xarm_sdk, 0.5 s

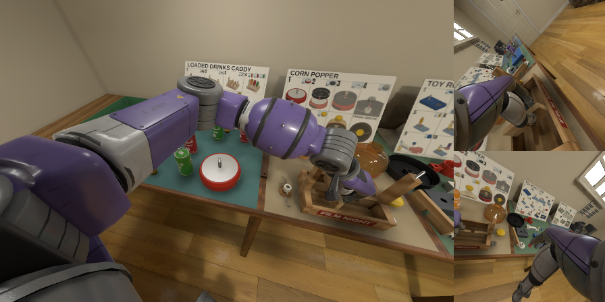R 449 -320 268, 0 0 -100, 98 -17 0, 96, tips 15 -12 123, 21 106 124, 4 106 125, -13 107 122. L 538 -66 82, 21 7 -98, -46 89 -4, 7, tips 15 -34 125, 24 -56 126, 6 -57 125, -10 -43 56. Base. Head 38 45. Camera 166 51 480, 56 44 -70, 62 -78 0
right.set_servo_cartesian([448.8, -319.6, 268.5, 179.7, 0.0, 79.9])
right.set_gripper_position(850)
right.move_thumb(14.9, -12.1, 123.0)
right.move_index(21.1, 105.7, 124.2)
right.move_middle(4.0, 106.3, 125.3)
right.move_ring(-12.5, 106.7, 121.6)
left.set_servo_cartesian([538.2, -66.4, 81.7, -177.7, 12.5, -152.1])
left.set_gripper_position(65)
left.move_thumb(15.0, -34.3, 124.6)
left.move_index(24.4, -55.8, 126.0)
left.move_middle(6.4, -57.3, 125.3)
left.move_ring(-9.9, -42.9, 56.0)
base.move(0.0, 0.0, 0.0)
head.move(38.5, 44.7)

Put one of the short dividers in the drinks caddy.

right.move_thumb(14.9, -12.0, 123.1)
left.set_servo_cartesian([538.2, -66.3, 68.0, -177.7, 12.7, -152.0])
left.set_gripper_position(0)
left.move_thumb(16.7, -48.1, 120.5)
left.move_index(22.2, -48.1, 123.9)
left.move_middle(5.6, -52.3, 123.4)
left.move_ring(-9.9, -42.1, 56.5)
